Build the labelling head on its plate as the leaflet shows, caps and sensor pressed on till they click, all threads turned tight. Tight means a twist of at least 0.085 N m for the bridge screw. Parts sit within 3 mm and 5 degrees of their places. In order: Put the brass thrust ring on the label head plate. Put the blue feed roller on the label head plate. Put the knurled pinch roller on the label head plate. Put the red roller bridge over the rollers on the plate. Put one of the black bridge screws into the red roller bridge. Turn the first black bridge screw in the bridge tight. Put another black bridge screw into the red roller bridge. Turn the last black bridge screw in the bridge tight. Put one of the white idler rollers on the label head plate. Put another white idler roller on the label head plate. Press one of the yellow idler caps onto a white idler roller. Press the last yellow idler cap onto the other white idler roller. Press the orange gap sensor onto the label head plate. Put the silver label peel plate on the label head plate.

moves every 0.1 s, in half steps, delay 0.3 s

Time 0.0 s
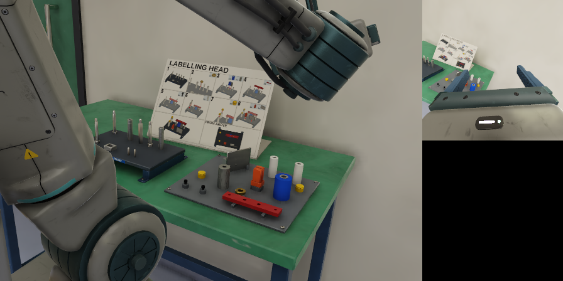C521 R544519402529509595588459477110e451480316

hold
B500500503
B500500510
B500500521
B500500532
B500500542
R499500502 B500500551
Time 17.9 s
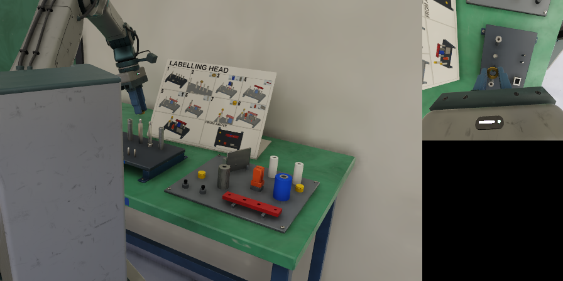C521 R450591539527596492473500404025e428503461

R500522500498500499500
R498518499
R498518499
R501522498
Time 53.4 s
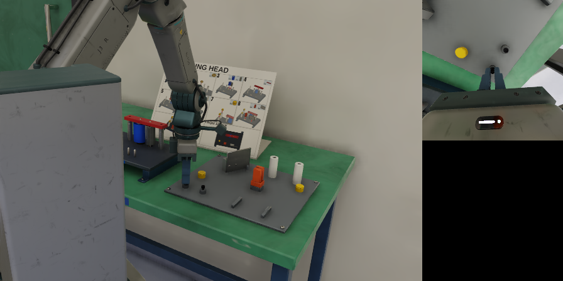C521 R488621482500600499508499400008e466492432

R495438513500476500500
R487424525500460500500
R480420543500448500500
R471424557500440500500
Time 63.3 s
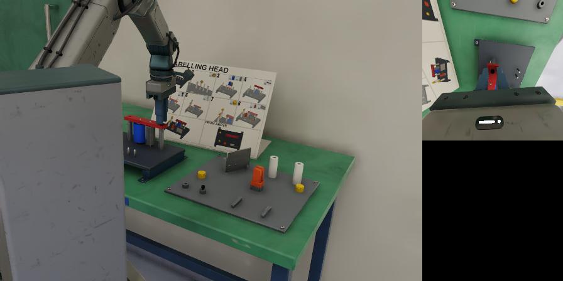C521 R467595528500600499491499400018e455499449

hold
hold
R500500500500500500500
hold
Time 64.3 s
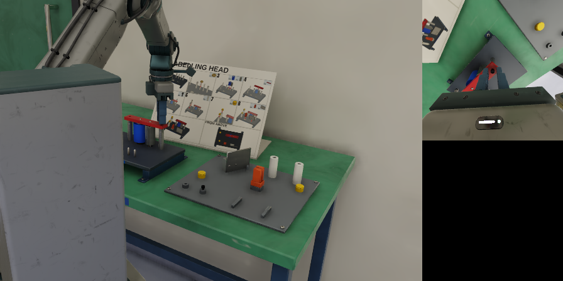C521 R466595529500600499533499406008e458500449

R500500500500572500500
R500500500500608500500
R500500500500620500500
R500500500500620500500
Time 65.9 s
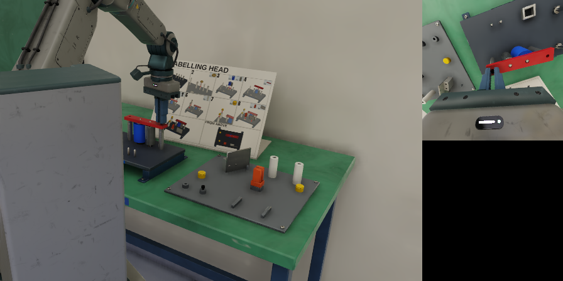C521 R467595528500600499441501581008e437498455

R500500500501620498500
R501500498501620498500
R501500498500620500500
R501500498500620500500
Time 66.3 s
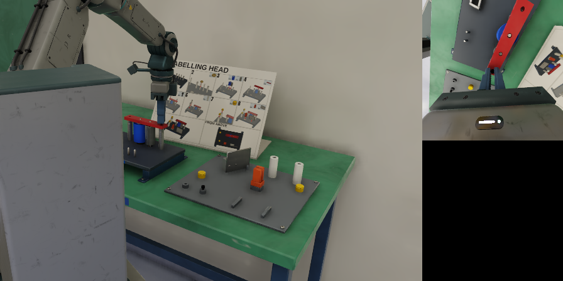C521 R467595529500600499513501599008e432499456

R501500498500620500500
R501500498500620500500
R501500498500620500500
R501500498498594499500
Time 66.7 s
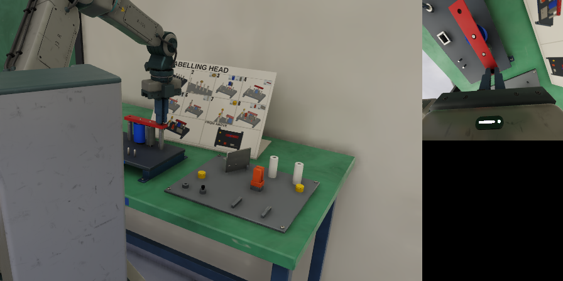C521 R467595529500600500590500544008e424502460

R501500498498548499500
hold
hold
R501500498500500500510
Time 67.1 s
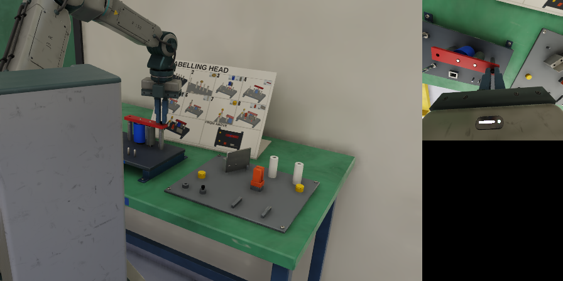C521 R467595529501600500598499481008e419505462

hold
hold
hold
R497500501500490500500
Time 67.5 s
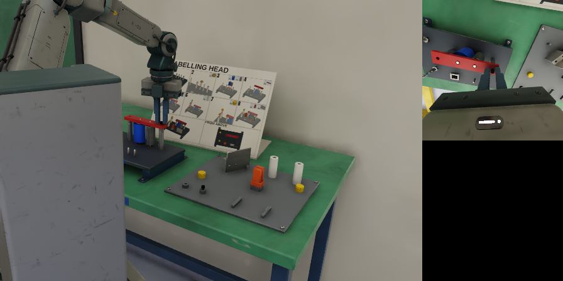C521 R467595528500600500598499480018e419505462

R500500500500452500500
R500500500500410500500
R502498501500386500500
R500498500500382500500
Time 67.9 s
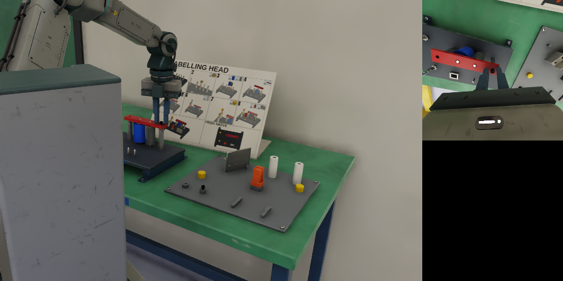C521 R467595528500600500600500494018e420504461

R500500500500382500500
R500500500500382500500
R500500500500382500500
R498500499500382500500
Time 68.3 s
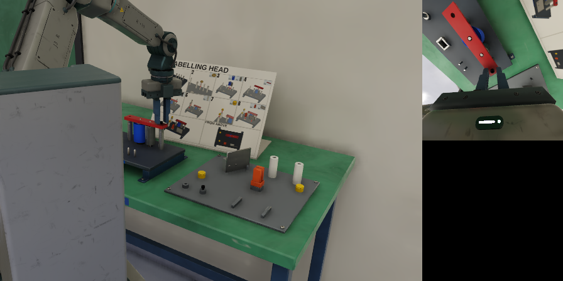C521 R467595528500600499571500570018e426501459

R500498500500382500500
R500498500500382500500e538492488
R500500500498382499500
R500500500498382499500
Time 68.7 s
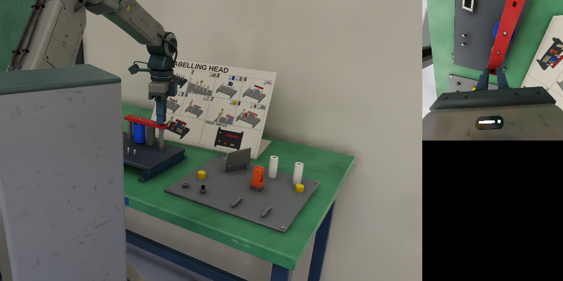C521 R467595528500600499504501600018e431500457

R500500500500382500500
R500500500499382502500
R501500498500382500500
R500500500500382500500
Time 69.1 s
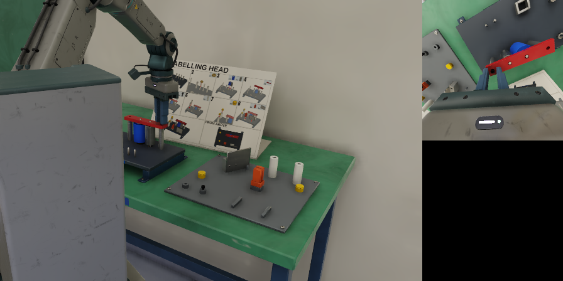C521 R467595529501600499420501560018e439498454

R500500500500382500500
R500500500500382500500
R500500500500382500500
R498500499498382499500
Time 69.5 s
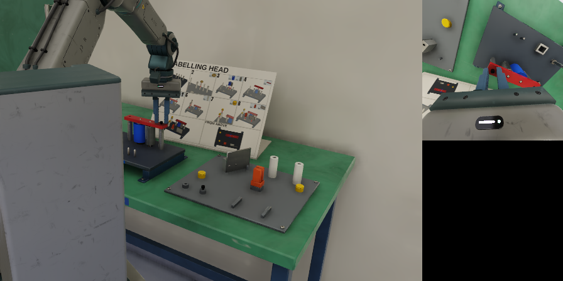C521 R467595528500600499401500489018e444498452

R500500500498384499500
R500500500500384500500e537504490
R500500500500382500500
R501500498500390500500
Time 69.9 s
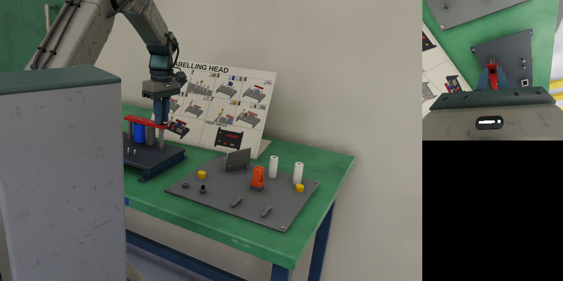C521 R466596528500600499444499417018e450498451

R500500500500430500500
R500500500500472500500
hold
hold
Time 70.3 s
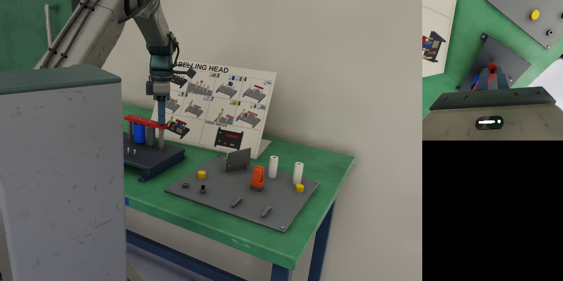C521 R467596528500600499522499403018e457499449

R500500500500502500482
hold
hold
hold
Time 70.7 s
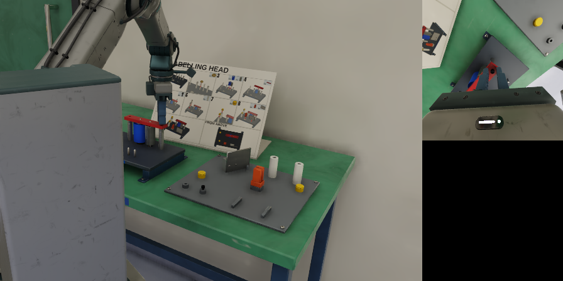C521 R467596528500600499525499403010e458499449

R498500499500508500500
R498500499500548500500
R498500499500590500500
R498500499500614500500
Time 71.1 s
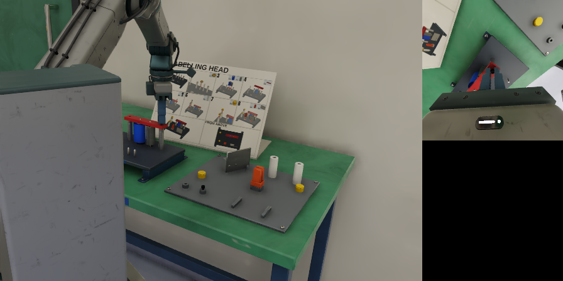C521 R467596528500600499523499403008e457499449

R498500499502618501500
R500500500502618501500
R500500500500618500500
R500500500500618500500
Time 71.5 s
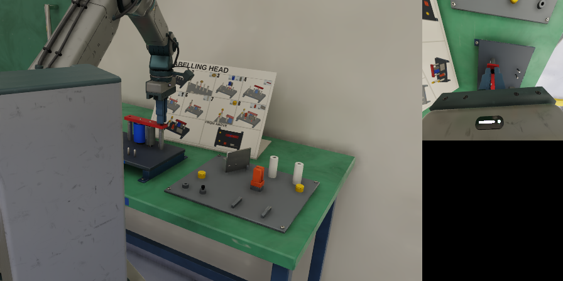C521 R467596528500600499460499408008e453499450

R500500500500618500500
R500500500500618500500
R500500500500618500500
R500500500500618500500
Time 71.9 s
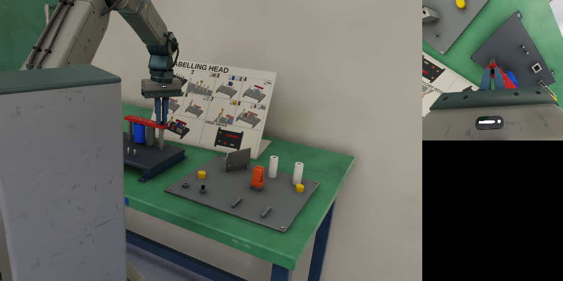C521 R467596528500600499402500480008e445498452

R500500500500618500500
R500500500500618500500
R500500500500618500500e477504508
R500500500501618498500
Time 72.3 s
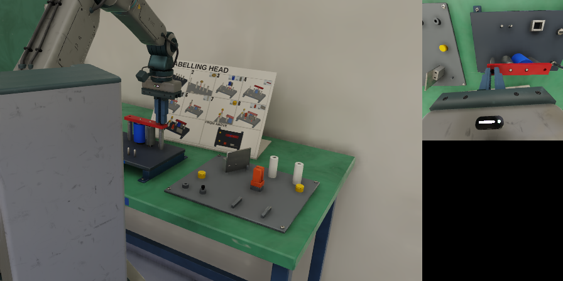C521 R467596528500600499421501562008e438498454

R502500501501618498500
R502500501500618500500
R502500501500618500500
R500500500500618500500
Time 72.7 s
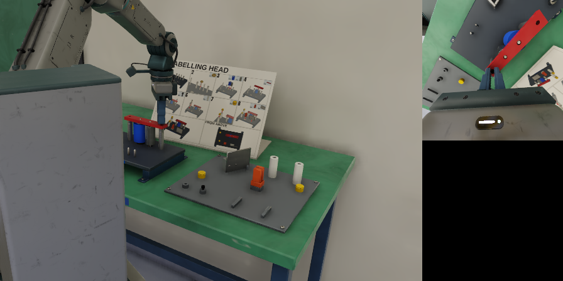C521 R467595528500600499495501600008e433499456

R501500498501618498500
R501500498501618498500
R501500498500618500500
R501500498500618500500
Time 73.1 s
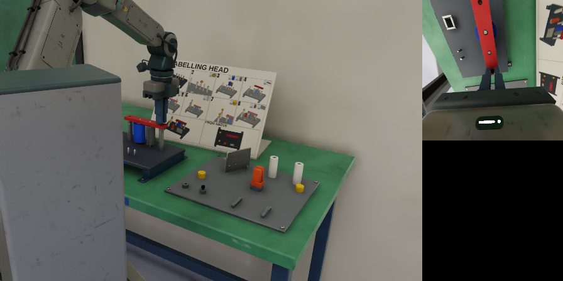C521 R467595529500600499565501576008e428501458

R501500498500610500500
R501500498498570499500
R501500498498528499500
hold
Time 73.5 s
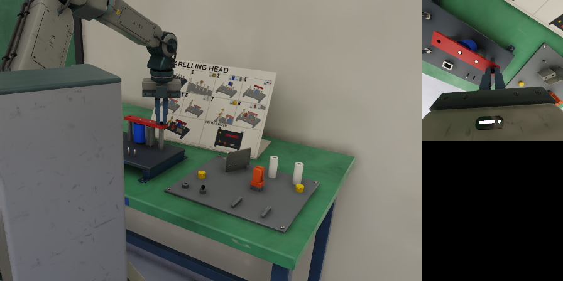C521 R467595529500600500600500492008e419504461

hold
R501500498500498500510
hold
hold
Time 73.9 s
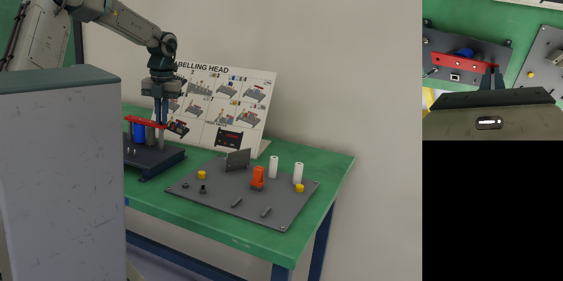C521 R467595529501600500598499479008e418505462

hold
R498500499500492500500
R500500500500452500500
R500500500500410500500
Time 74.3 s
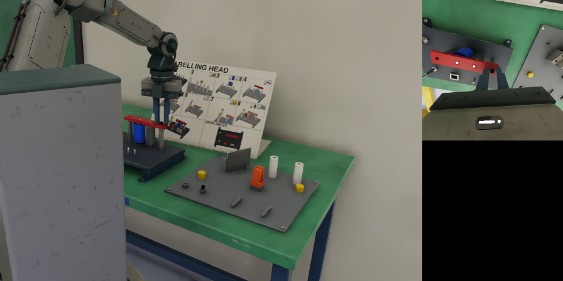C521 R467595529501600500598499480018e419505462

R502498501500388500500
R500498500500382500500
R500500500500382500500
R500500500500382500500
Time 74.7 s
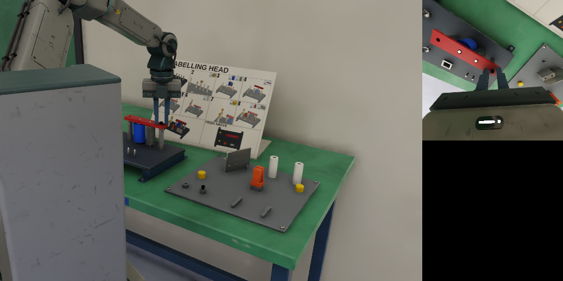C521 R467595529500600500594500533018e423503460

R500500500500382500500
R498500499500382500500
R500498500500382500500
R500498500498382499500
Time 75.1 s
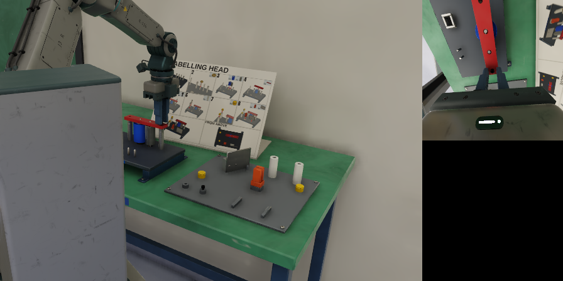C521 R467596528500600499536500593018e429500458

R500500500498382499500e537494490
R500500500500382500500
R501500498499382502500
R500500500500382500500
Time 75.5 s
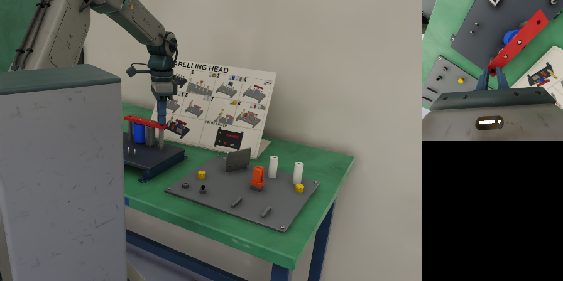C521 R467596529501600499453501588018e436499455

R499500502500382500500
R500500500500382500500
R501500498500382500500
R500500500500384500500
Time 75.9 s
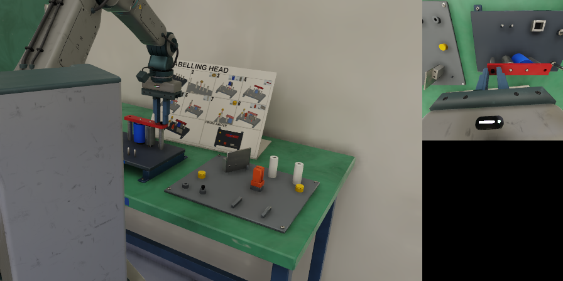C521 R467596529500600499405501532018e441498454

R500500500498384499500
R500500500498382499500
R500500500500382500500
R500500500500382500500
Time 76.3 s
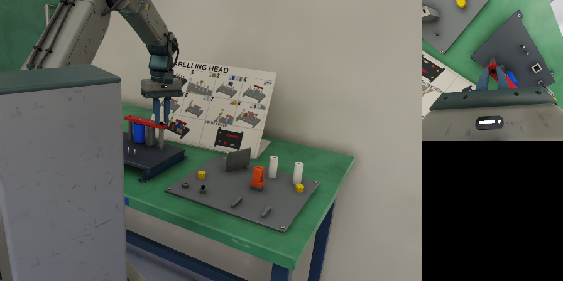C521 R467596528500600499413500450018e447498452

R498500499500382500500
R498500499500390500500e536508491
R500500500500430500500
R500500500500474500500
